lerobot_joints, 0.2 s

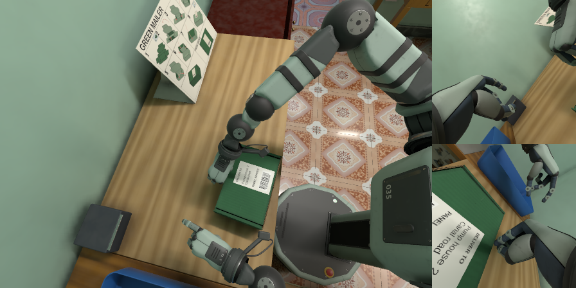R joints 121 17 45 95 11 -15 -76, 524 9 882, 10 0 -99, 26 97 3, 0, tips 11 37 99, 20 41 105, 3 39 104, -11 42 102. L joints 58 65 121 132 21 53 -87, 539 173 960, 61 -12 -78, -76 17 -62, 6, tips 14 -26 104, 18 -75 105, 1 -15 86, -8 -36 46. Torso joints 656. Base. Camera 450 149 1510, 18 -36 -92, -95 -29 -7
{"right_j1.pos": 120.5, "right_j2.pos": 16.5, "right_j3.pos": 44.6, "right_j4.pos": 95.5, "right_j5.pos": 11.5, "right_j6.pos": -14.9, "right_j7.pos": -76.3, "right_grip.pos": 0, "right_thumb_x.pos": 11.2, "right_thumb_y.pos": 37.5, "right_thumb_z.pos": 99.5, "right_index_x.pos": 19.9, "right_index_y.pos": 40.8, "right_index_z.pos": 105.1, "right_middle_x.pos": 2.9, "right_middle_y.pos": 39.4, "right_middle_z.pos": 104.2, "right_ring_x.pos": -10.8, "right_ring_y.pos": 41.7, "right_ring_z.pos": 102.4, "left_j1.pos": 57.8, "left_j2.pos": 64.8, "left_j3.pos": 120.5, "left_j4.pos": 132.0, "left_j5.pos": 21.2, "left_j6.pos": 53.1, "left_j7.pos": -86.9, "left_grip.pos": 8, "left_thumb_x.pos": 14.0, "left_thumb_y.pos": -26.1, "left_thumb_z.pos": 104.2, "left_index_x.pos": 17.9, "left_index_y.pos": -75.1, "left_index_z.pos": 105.2, "left_middle_x.pos": 1.4, "left_middle_y.pos": -14.7, "left_middle_z.pos": 86.0, "left_ring_x.pos": -8.3, "left_ring_y.pos": -35.8, "left_ring_z.pos": 46.2, "t1.pos": 656.0, "forward.pos": 0.0, "left.pos": 0.0, "turn_left.pos": 0.0}

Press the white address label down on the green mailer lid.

{"right_j1.pos": 120.6, "right_j2.pos": 16.6, "right_j3.pos": 44.6, "right_j4.pos": 95.5, "right_j5.pos": 11.5, "right_j6.pos": -14.9, "right_j7.pos": -76.3, "right_grip.pos": 0, "right_thumb_x.pos": 7.3, "right_thumb_y.pos": 36.0, "right_thumb_z.pos": 99.8, "right_index_x.pos": 19.9, "right_index_y.pos": 40.1, "right_index_z.pos": 105.3, "right_middle_x.pos": 2.7, "right_middle_y.pos": 40.2, "right_middle_z.pos": 105.3, "right_ring_x.pos": -10.8, "right_ring_y.pos": 42.5, "right_ring_z.pos": 102.4, "left_j1.pos": 62.9, "left_j2.pos": 62.8, "left_j3.pos": 121.3, "left_j4.pos": 132.9, "left_j5.pos": 38.1, "left_j6.pos": 51.5, "left_j7.pos": -69.9, "left_grip.pos": 25, "left_thumb_x.pos": 13.0, "left_thumb_y.pos": -17.1, "left_thumb_z.pos": 104.2, "left_index_x.pos": 19.9, "left_index_y.pos": -61.6, "left_index_z.pos": 105.2, "left_middle_x.pos": 5.4, "left_middle_y.pos": -49.7, "left_middle_z.pos": 103.5, "left_ring_x.pos": -8.3, "left_ring_y.pos": -34.9, "left_ring_z.pos": 53.2, "t1.pos": 656.0, "forward.pos": 0.1, "left.pos": 0.0, "turn_left.pos": 0.0}
